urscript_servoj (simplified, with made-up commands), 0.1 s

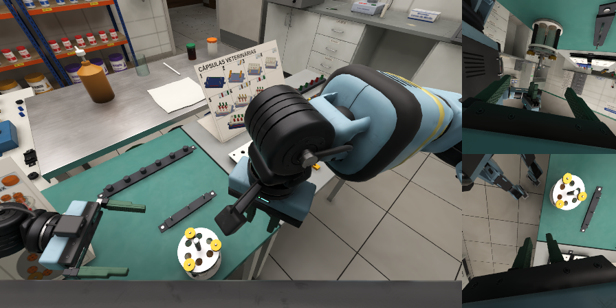R joints 101 23 -79 130 -84 98 136, 277 -54 220, 0 1 -100, 48 88 1, 29. L joints 87 88 -110 130 -17 38 -112, 268 197 163, 4 -97 -26, 100 3 1, 110. Torso joints 498. Base. Head 0 47. Camera 119 0 562, 68 0 -73, 0 -100 0
right: servoj([1.7614, 0.3981, -1.3781, 2.2658, -1.4719, 1.7185, 2.3782])
right: rq_move(188)
left: servoj([1.5242, 1.5289, -1.9139, 2.2746, -0.2931, 0.6687, -1.9602])
left: rq_move(0)
set_torso([0.498])
set_base([0.000, 0.000, 0.0000])
set_head([0.0013, 0.8205])

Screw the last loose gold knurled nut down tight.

right: servoj([1.7640, 0.3997, -1.3757, 2.2652, -1.4647, 1.7230, 2.3768])
left: servoj([1.5242, 1.5332, -1.9116, 2.2749, -0.2914, 0.6754, -1.9616])
